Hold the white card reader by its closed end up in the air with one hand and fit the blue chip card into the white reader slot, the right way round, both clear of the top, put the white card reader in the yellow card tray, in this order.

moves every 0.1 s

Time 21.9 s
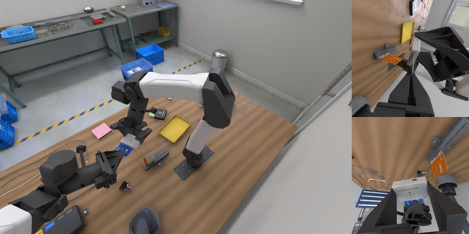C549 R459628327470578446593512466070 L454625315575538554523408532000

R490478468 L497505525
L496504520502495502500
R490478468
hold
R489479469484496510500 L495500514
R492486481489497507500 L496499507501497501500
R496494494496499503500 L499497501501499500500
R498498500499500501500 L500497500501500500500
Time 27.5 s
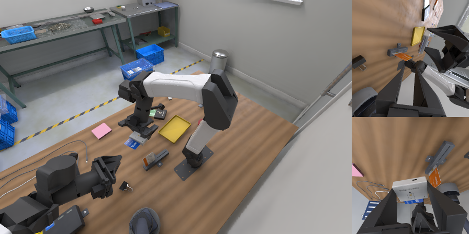C549 R467633338472587459589508455070 L450627307564555553535417543026

R543524545513515490500 L484512498486484529500
R547524547512512491500 L486513498486484528500
R552522549512508492500 L490513498487487526500
R557521550511506493500 L495509499489489522500
R561522549509505493500 L500504500492493516500
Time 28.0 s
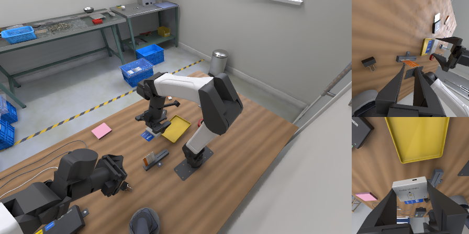C549 R481641352476593473580503440070 L450629307541574552549433556026

R563523548508505492500 L504500502495496510500
R561523544506507493500 L505498503497498506500
R555522539504508493500 L505496503499499503500
R545520529501509494500 L505497503499500501500
R533516520500509496500
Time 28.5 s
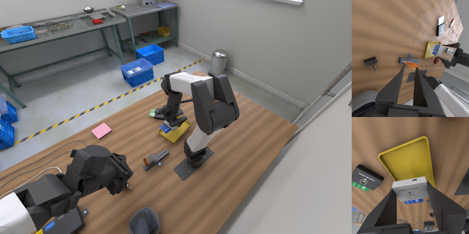C549 R501647366480596480570500429070 L451629308534579550553439559026

R521511511
hold
R506505502499501499500
hold
hold
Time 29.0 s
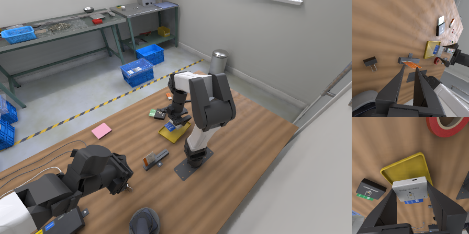C549 R506649369480596482566499425070 L451629308534579550553439559026

R495507502500498502500
R489509503501496504500
R487515505502495504500
R487520505501496504500
R490524503
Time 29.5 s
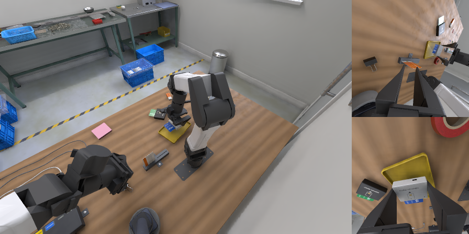C549 R504651370479596482568501426070 L451629308534579550553439559026

R494524502
R496523501499498502500
R498520499499499501500
R498516497498499501500
R499512496498499501500
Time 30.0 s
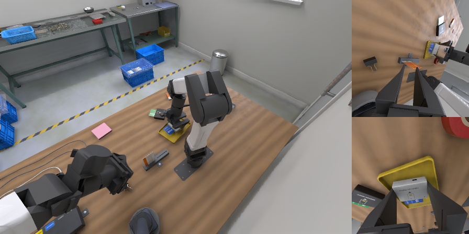C549 R503657370479596481568500427070 L451629308534579550553439559026

R499509495
hold
hold
R499504498499499500510
R499499501500500500500
R499498501
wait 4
R499491500500500501500
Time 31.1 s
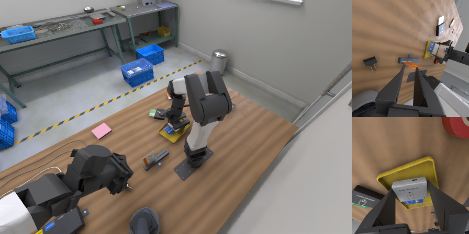C549 R504657370479596481568500427075 L451629308534579550553439559026

R500484498499499502500
R500475499500499503500
R500467502503499504500
R498461506508499506500
R498458509513499507500
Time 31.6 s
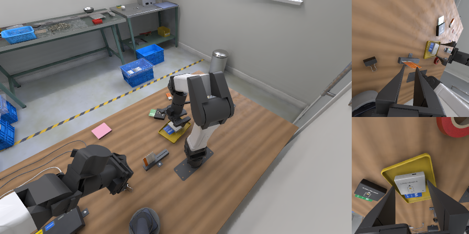C549 R504651370477596483568503427075 L451629308534579550553439559026

R498460508518498508500
R498462507521498509500
R499463506522499510500
R500466504520500509500
R502475501515500507500
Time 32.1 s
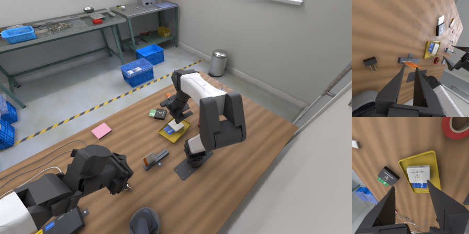C549 R504638373469595506567527431075 L451629308534579550553439559026

R502485498510500505500
R501493497506500503500
hold
hold
hold
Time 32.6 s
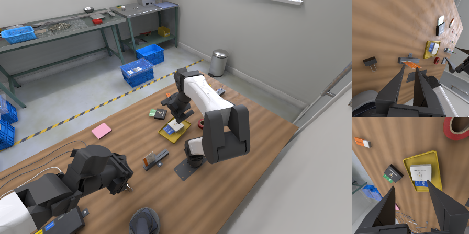C549 R504634373466593513566533432075 L451629308534579550553439559026

hold
hold
hold
hold
hold
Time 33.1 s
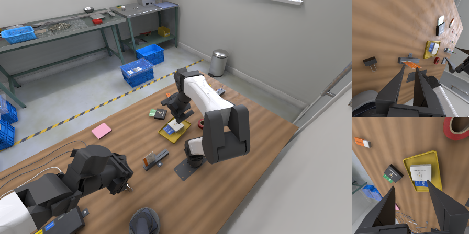C549 R504634373466593513566533432075 L451629308534579550553439559026

hold
hold
hold
hold
hold
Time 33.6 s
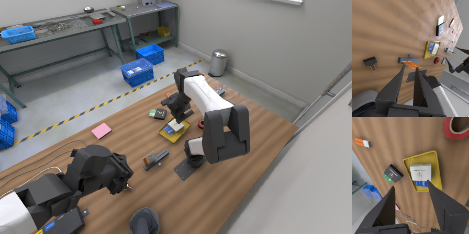C549 R504634373466593513566533432075 L451629308534579550553439559026

done
